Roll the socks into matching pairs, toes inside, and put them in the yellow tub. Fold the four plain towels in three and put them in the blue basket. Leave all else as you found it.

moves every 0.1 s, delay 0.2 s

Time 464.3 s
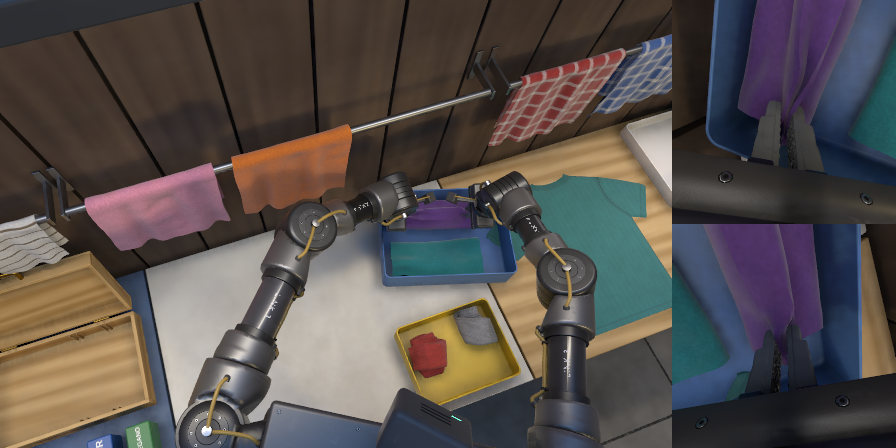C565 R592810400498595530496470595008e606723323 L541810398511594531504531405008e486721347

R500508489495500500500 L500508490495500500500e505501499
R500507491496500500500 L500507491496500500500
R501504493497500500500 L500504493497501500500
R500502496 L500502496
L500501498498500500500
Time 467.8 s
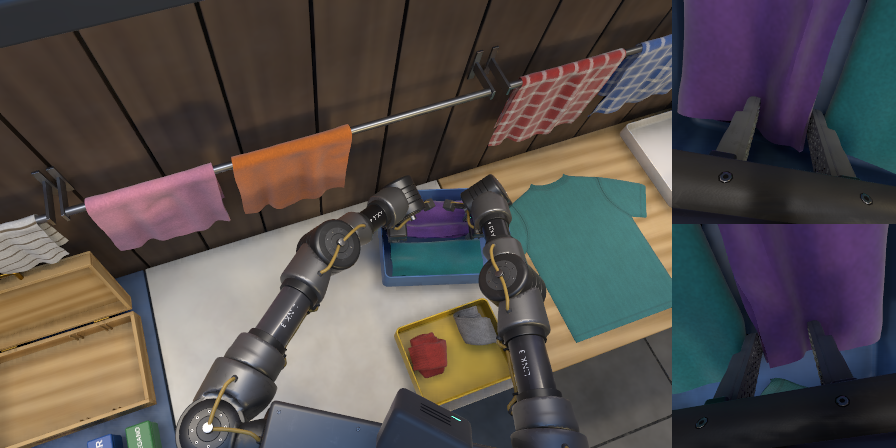C565 R592819393499599510495490599043e585733324 L542819391509599511504511401043e497728341

R500493499 L500493500
R500493499501500500500 L500493499501500499500
R500495498 L500495498
R500497497 L500497497
R500499495499500500500 L500499496499501500500
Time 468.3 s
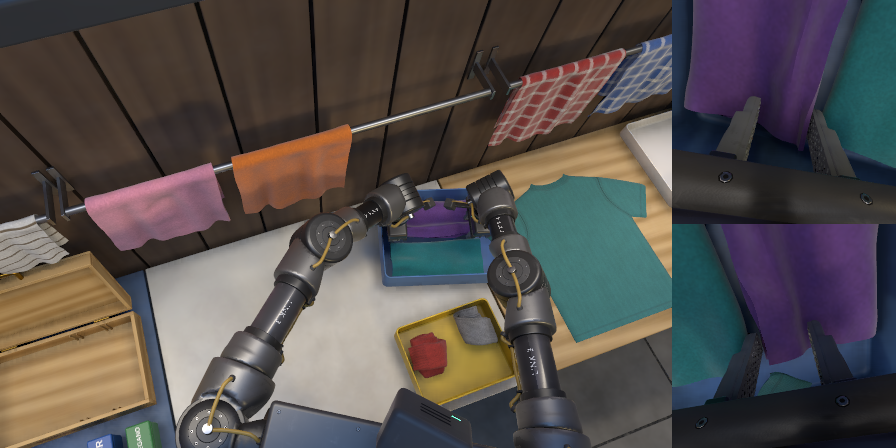C565 R592817392499599512496488599043e588730325 L542817391510599513505512401043e493725343

R500500493498500500500 L500500493498501500500
R501501491497500500500 L500501491497500499500
R501500489497500500500 L500501490497500499500
R500500489497500500503 L500501489497500500503
R500499489497500500503 L501500488496500500503
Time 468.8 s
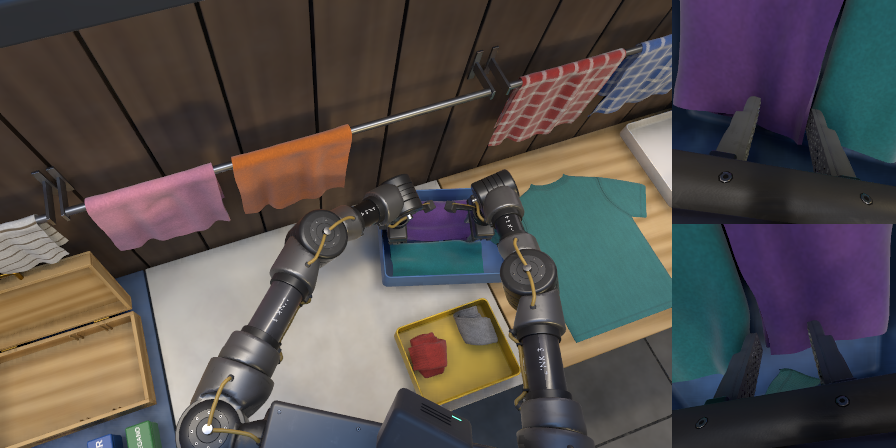C565 R593816389499600509495491600043e592729325 L542816388510599510504510401043e491725344

R501500488496500500503 L501499488496500500497
R501499488496500500497 L500499488496500500500
R500499488496500499494 L500499489496500500500
R500499489497500500500 L500499490497500500500
R500500491497500500500 L500499492497500500500
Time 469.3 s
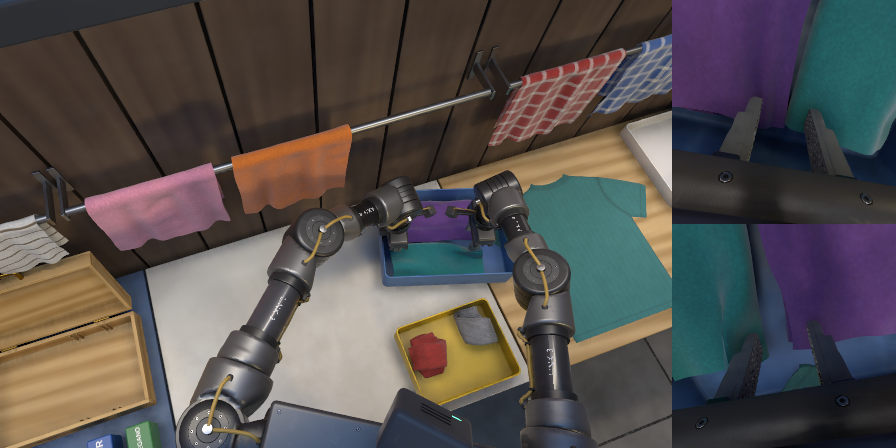C565 R593816383500600502495498600040e598727324 L542816381510599503504503400040e489724345

L500500495
hold
R500500499 L500500499
hold
hold
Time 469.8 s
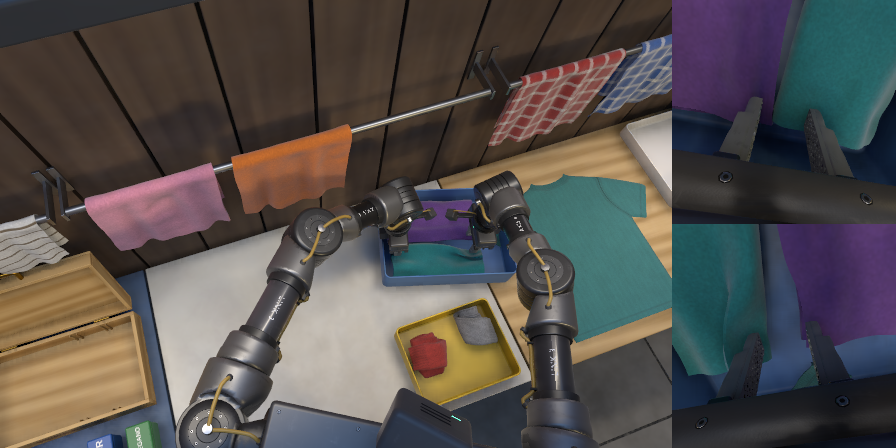C565 R593816381500600500495500600040e598727324 L542816379510599501504500400040e489725345

hold
R500497499502500500500 L500497500
R500492499505500500500 L500493500
R502489498507500500500 L500489500
R502490497508500501500 L501487499
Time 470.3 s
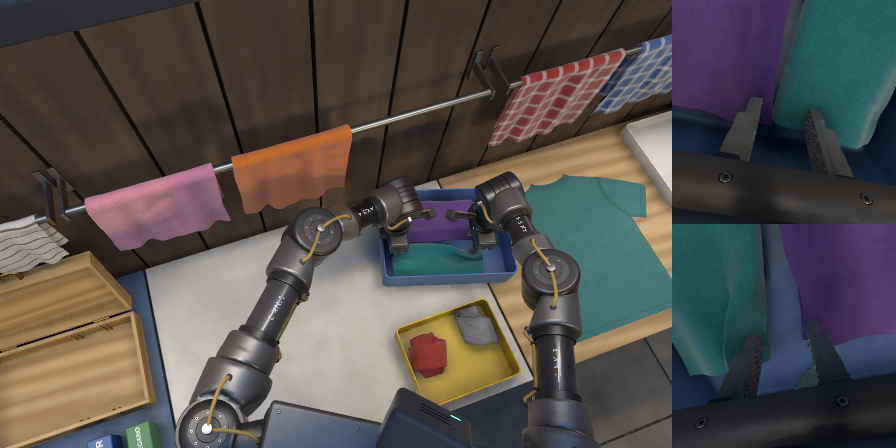C565 R593815381500600503495498600040e604725323 L542815379511599501504500400040e488724345

R501494496509500501500 L500486499
R500497495509500501500 L499486500
R500499494508500501500 L500486499
R500501494507500501500 L500485497501500500500
R500503495 L501484494502500501500
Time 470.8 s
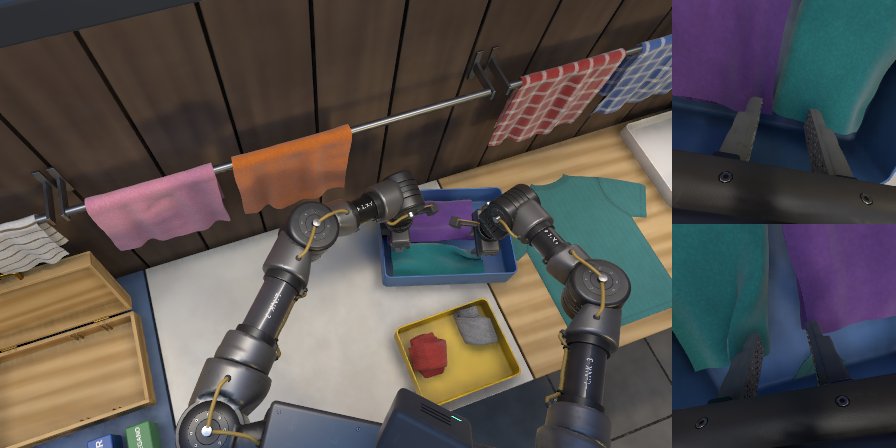C565 R593812379499599516496484599040e619724318 L542809379510599501504500400040e487720346

R499506498503500500500 L501483492502500501500
R500508500 L502484490502500501500
R500510499502500500500 L501484490503500502500
R500509500 L501485490503500502500e498485500
R500508499501500500500 L501487491502500502500e500483501
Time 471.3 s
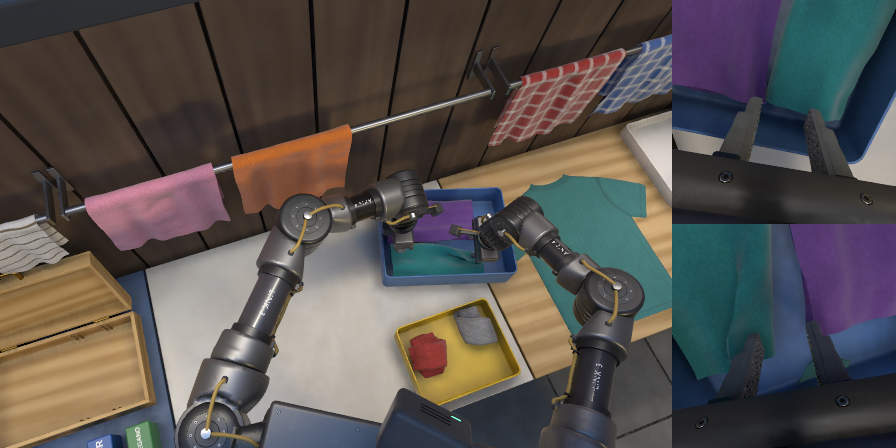C565 R593815378499597522496478597040e625727314 L543801375509600504504504400040e484715348

R500505500502500500500 L501491493501500501500e500486500
R500502502 L501494495501500501500e502491499
R500502504502500500500 Le502495499
R500501506503500500500
R500502507
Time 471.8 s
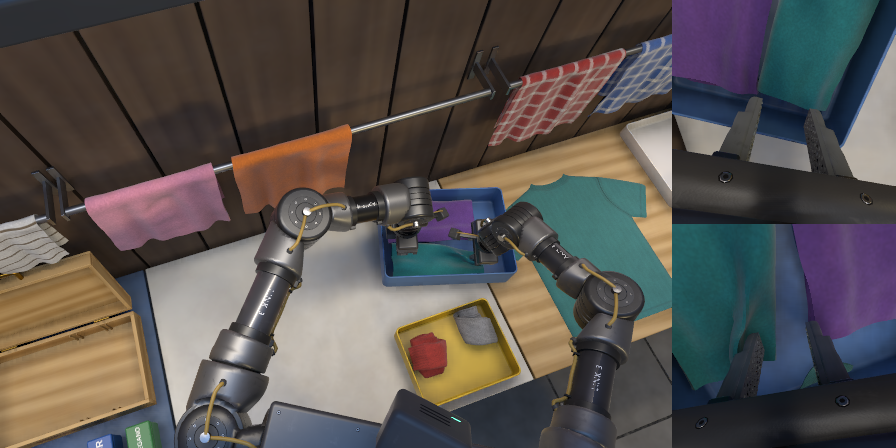C565 R593817378499597525496475597040e626729314 L543796372507599508504507400040e484708348

R499501508503500500500
R499501510
R499502511502499500500
R500502511502500500500
R500502511503500501500
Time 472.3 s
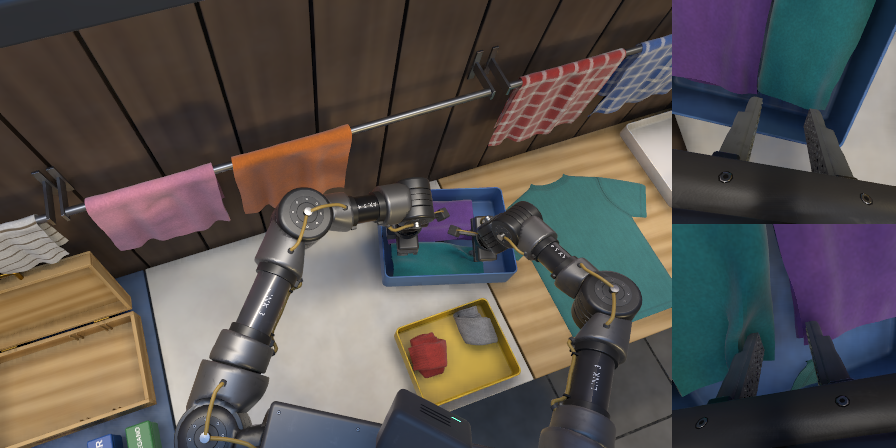C565 R593817382499596529495471596040e625729314 L543796372507599508504507400040e484708348

R500502510
R499502509502500500500
R499502508
R499503507
R500503504501500500500
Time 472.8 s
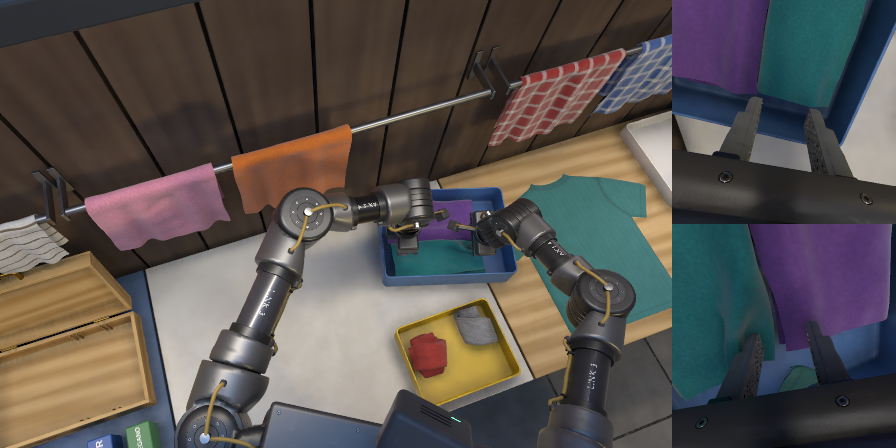C565 R593817386499595531496469595040e623730315 L543796372507599508504507400040e484708348

hold
hold
hold
R501497501499500500500 L501502500499500500496
R501491501497500500500 L501505498499500500488
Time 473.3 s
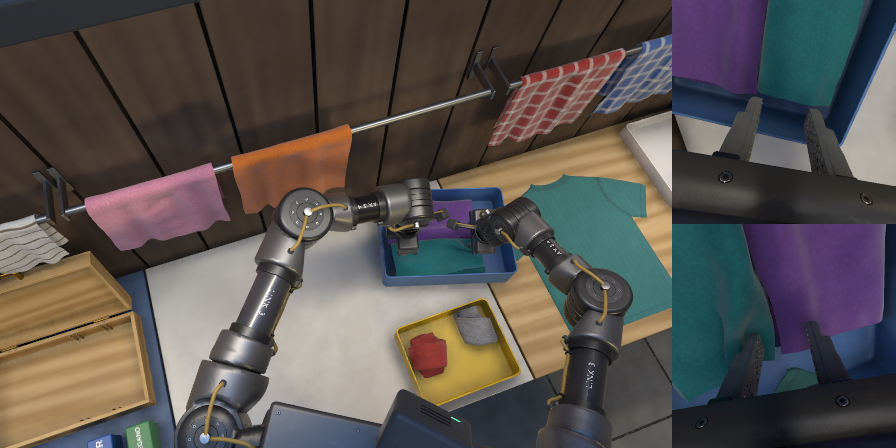C565 R593817387499595532496468595040e622730315 L543796372507599508504507400040e484708348

R500484501495500500500 L501507497499500500500
R500480500494500500500 L502509495498500500491
R499481498493500499500 L502510494
R500486497492500499500 L502512494498500500492
R500492493491500499500 L502513494498500499500
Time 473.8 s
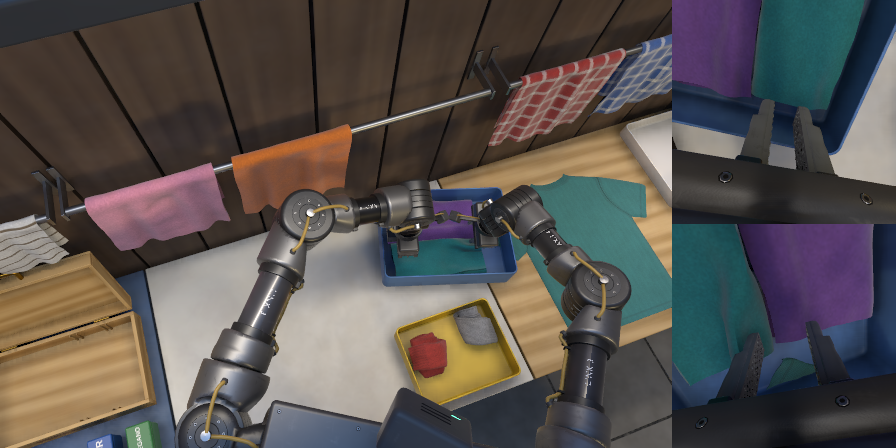C565 R593811387498597525496475597040e620726317 L544799370506600505504505400020e485710347

R501497489490500500500 L502514494497500499496
R501500482489500500500e488494505 L502513495
R502501478489500499500e491491504 L503513496498500500495
R501500479491500499500e495492503 L502513496
R501501484493500499500e495495503 L501512497
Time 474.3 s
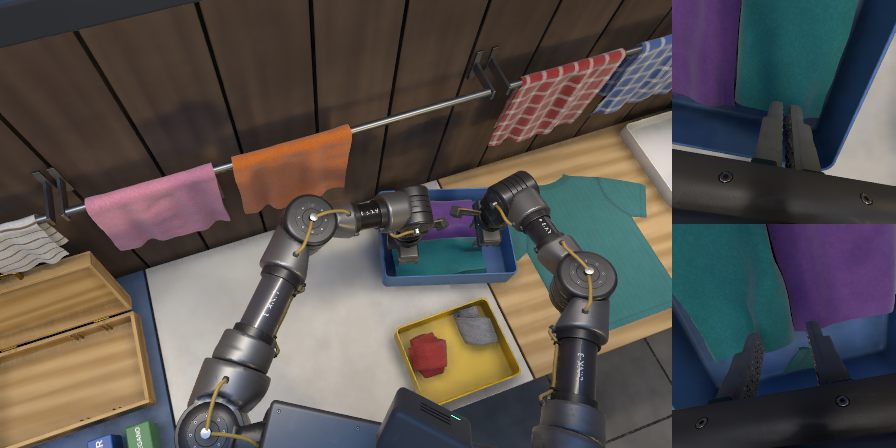C565 R593808381499600508495492600040e613722321 L545806368507600502504501400000e486714347

R501506491495500500500e494500502 L500511499
R500513496497500500500e492505501 L500512500
R500520499e491511503 L500512500
R500524500499500500500 L500512499
R500522500 L500512499
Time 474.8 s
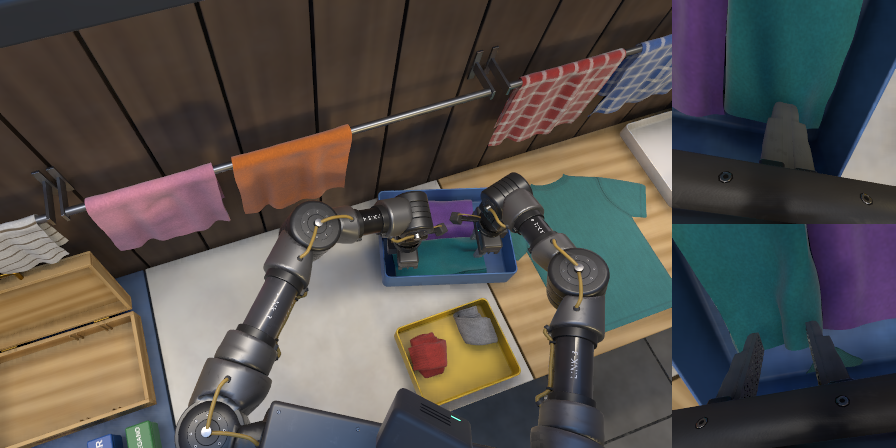C565 R594812376500600499495501600040e610720322 L545812367507600501504500400000e488719346

R500516500 L500511500
R500509500 L500510500
R501505500500500500505 L500509500
R501504499 L500507500
R501504499499500500507 L500505501
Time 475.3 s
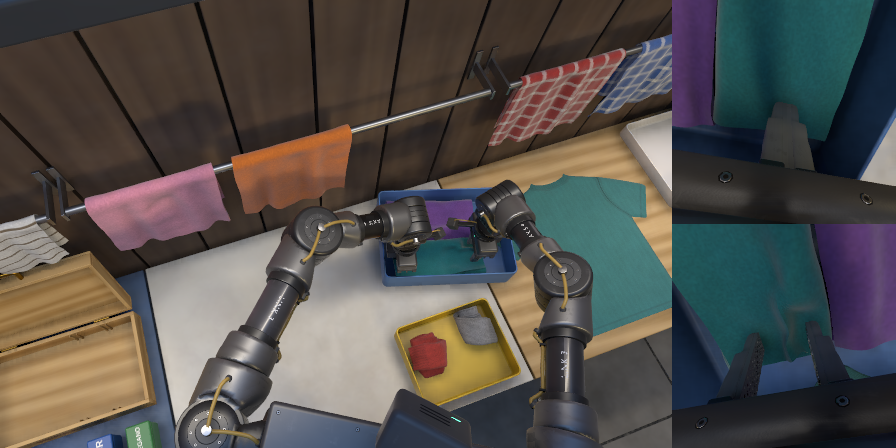C565 R594819376500600499495501600040e606726322 L545817366507600501504500400000e489723345

R501503498 L500503500
R501503496500500499509 L500501499
R501503495 L500500498
R501503495499500500508 L501500498
R501503494 L501501498
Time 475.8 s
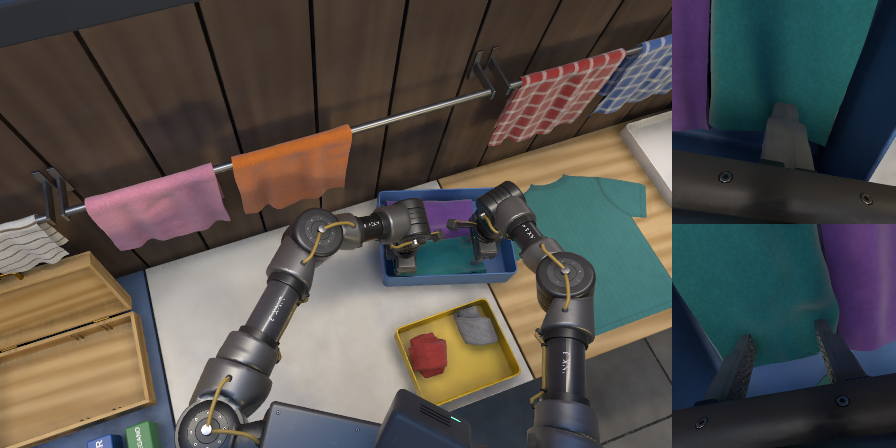C565 R594819375500600499495501600055e608726322 L545819366507600501504500400000e489724345

R501503494499500500507 L500501498
R501502494
R501502495500501500503
R500502496
R500503497499500500500
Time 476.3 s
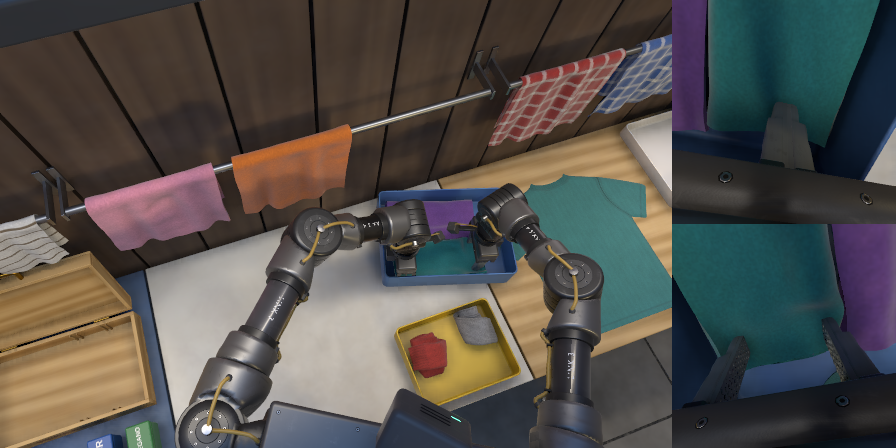C565 R594819373500600498495502600070e610725321 L545819365507600501504500400000e489724345

hold
hold
R501502498
hold
hold
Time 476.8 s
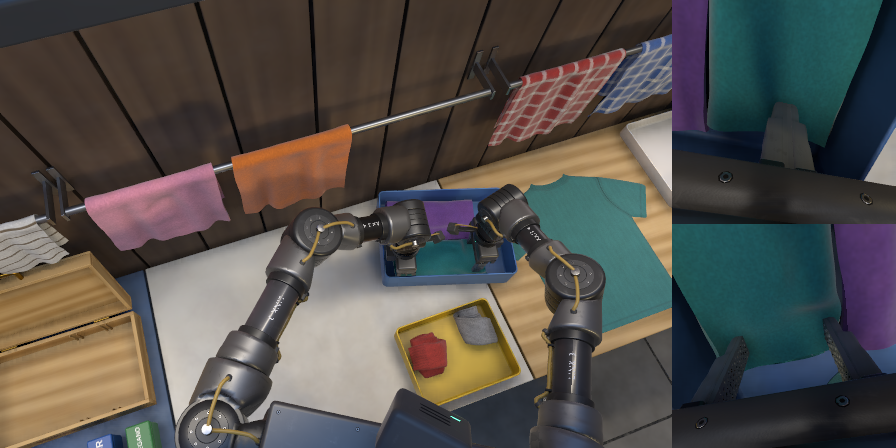C565 R594819372500600498495502600070e611725321 L545819365507600501504500400000e489724345

hold
R501501499 L500499500
R501497499e501495500 L500494500e502493500
R500490499e501488500 L500488500e502486500
R500482499e501482500 L501481500e501481500
R500474500e502478499 L500475499e500478500
R500473500e502476500 L500474500e500476500
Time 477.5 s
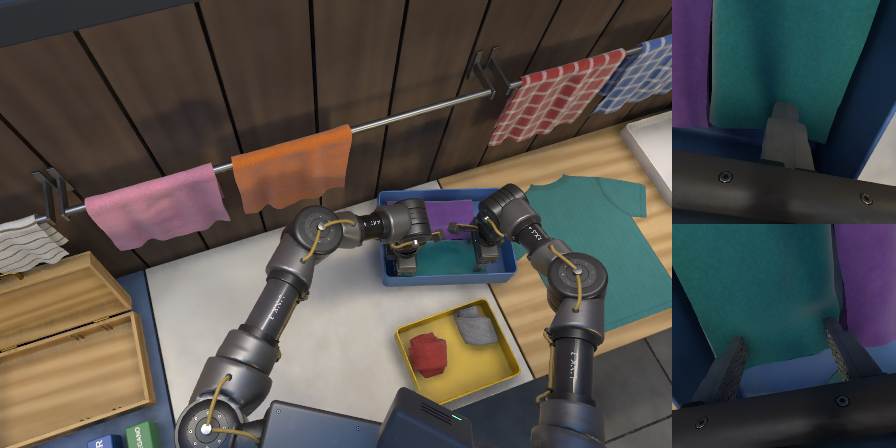C565 R594817372500600498495502600071e611721321 L546816365507600501504500400000e489720345

R500478500e501478500 L500478500e500479500
R500483500e500482500 L500483500e501483500
R500484500e500484500 L500484500e500484500
R500482500e500483500 L500482500e500482500
R500481500e501482500 L500481500e501482499
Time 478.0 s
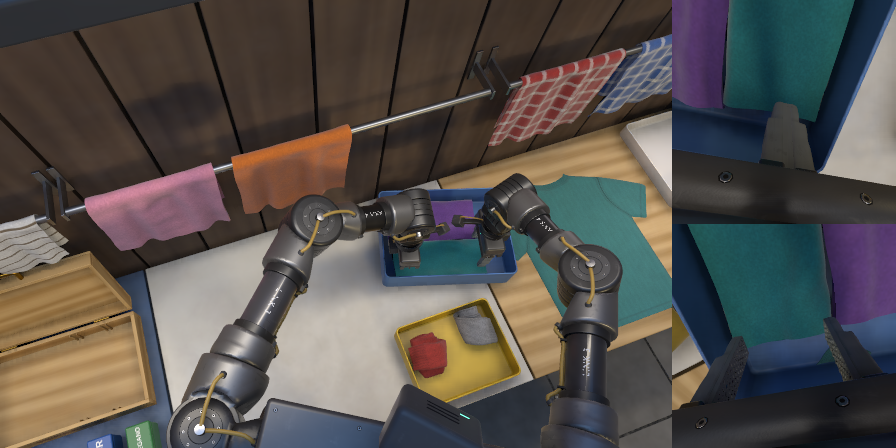C565 R594805372500600498495502600071e612711321 L546805365507600501504500400000e488709346

R500482500e500483500 L499482500e501483500
R500483500e500482500 L500483500e501483499
R500483500e500482500 L500482500e501482499
R500482500e500481500 L500482500e501481499
R499480499e500480500 L500480500e500480500
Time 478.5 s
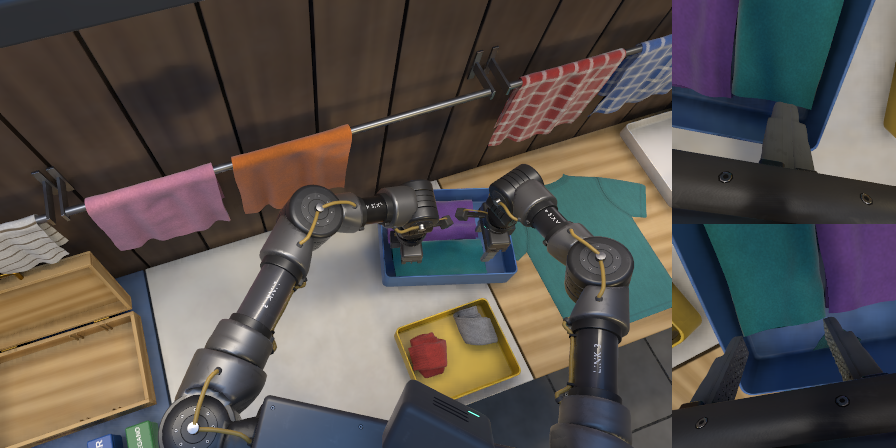C565 R594797372500600498495502600071e612702321 L546796365507600501504500400000e489700346

R499480499e501480500 L499480499e500481500
R500480500e501481500 L500480499e500481500
R500483500e500483500 L500484500e501483499
R500482500e500482500 L500482500e501482499
R500482500e500481500 L500481500e501481499
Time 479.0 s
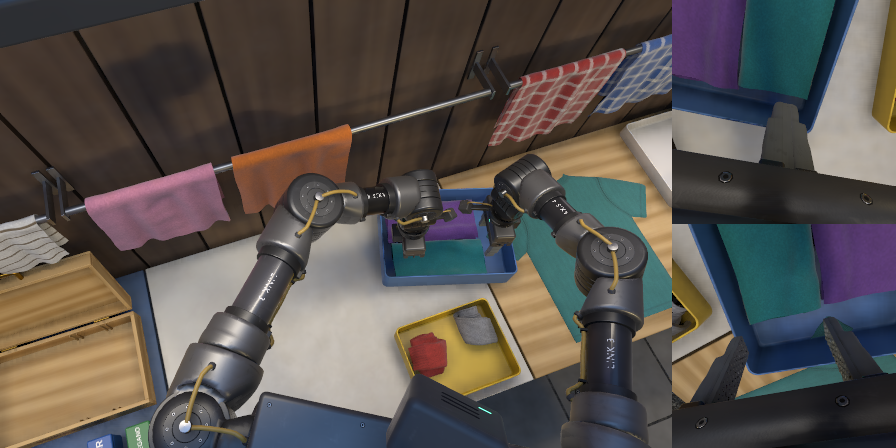C565 R594788372500600498495502600071e612694321 L546787365507600501504500400000e488692346

R500484500e499482500 L500483500e501483499
R500489500e498488500 L499490500e502489499
hold
L500500500
R500501500
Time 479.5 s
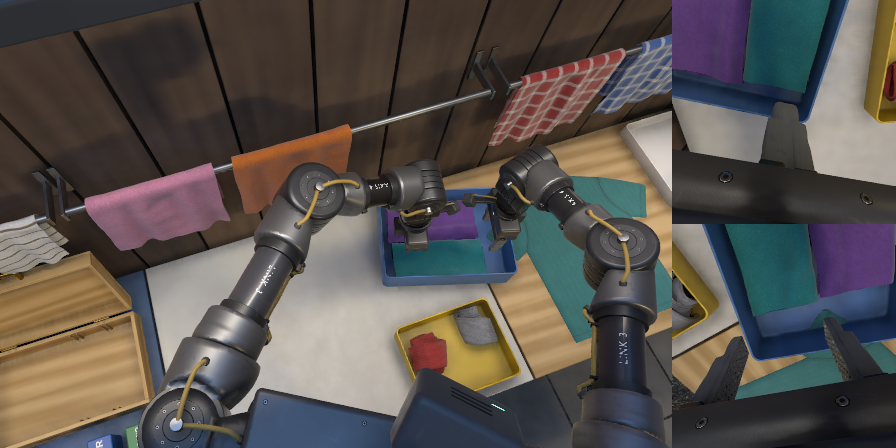C565 R594780372500600498495502600071e611686321 L545779365507600501504500400000e489684345

hold
hold
R495497494502500501503 L494497495501500500514
R489496488504501501496 L489496492503501500521
R483493481506502502500 L483494488505501500500
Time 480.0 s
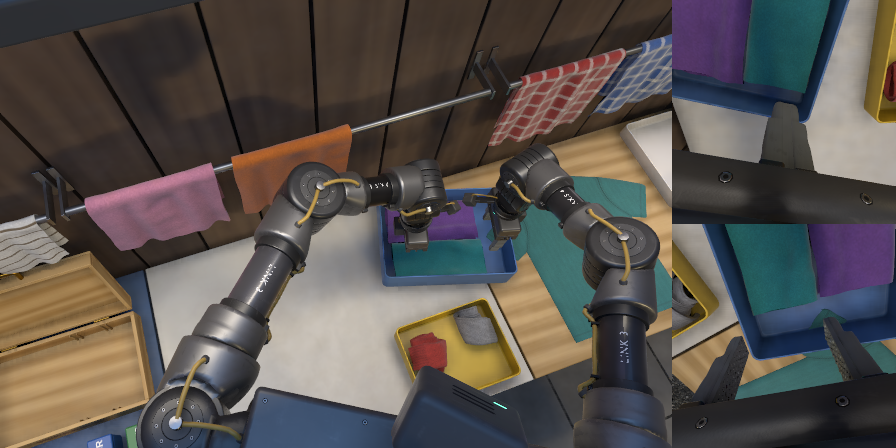C565 R594780372500600498495502600071e611686321 L546779365507600501504500400000e489684345

R478491476507502503489 L479493484506501500534
R476490472508502503500 L475491481507502499500
R474490471508502504497 L475490480508502499519
R474490472508501504500 L475491481507502499500
R476491473508501504500 L476492483507502500507
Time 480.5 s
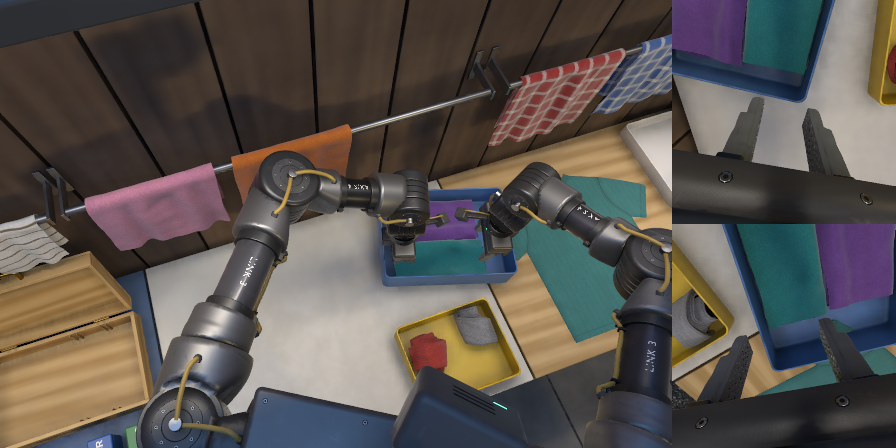C565 R584776361496599510498490600060e627686314 L536776358508599511502511401044e474681350

R480492478506501503500e509499494 L480494486505502500500e487491504
R485494483504501502500e505498497 L486495489504501500500e493492502
R491497491502501501500 L492497494
R497500496501500501503
R500500500
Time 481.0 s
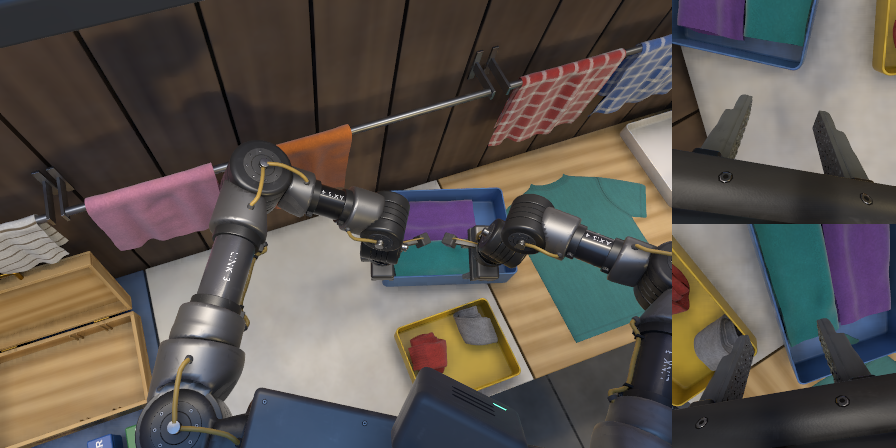C565 R575772351492598520501480598060e632686311 L527772351509598520499520402058e468678352

R501500501500500500496
hold
hold
hold
hold
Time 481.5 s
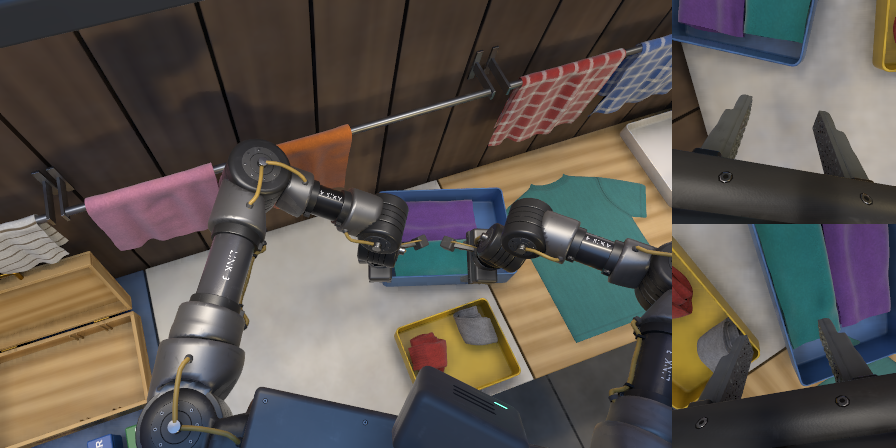C565 R574772350492597521502479598058e632686311 L526772351509597520499520402058e467678352

hold
B500500503
B500500514
B500500528
R497499500 B500500542
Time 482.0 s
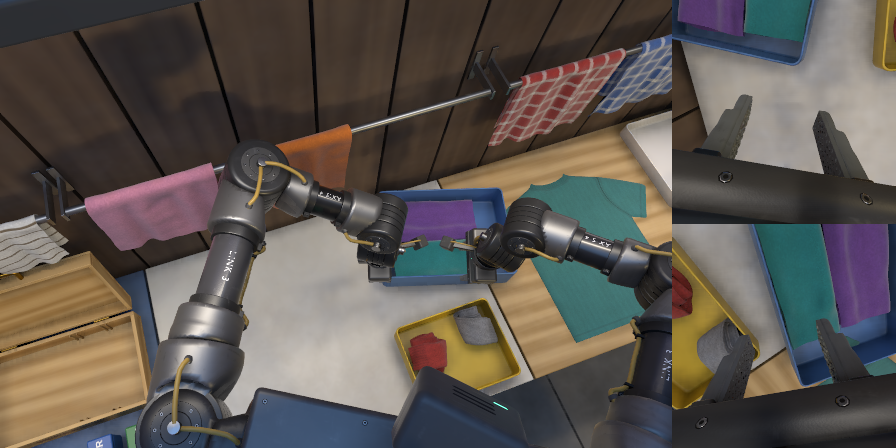C565 R573772350491597521501479598058e632686311 L525772351509598520500520402058e467678351

L497500501 B500500554
L497500500 B500500564
R498500500 B500500568
B500500570
L500499499 B500500570
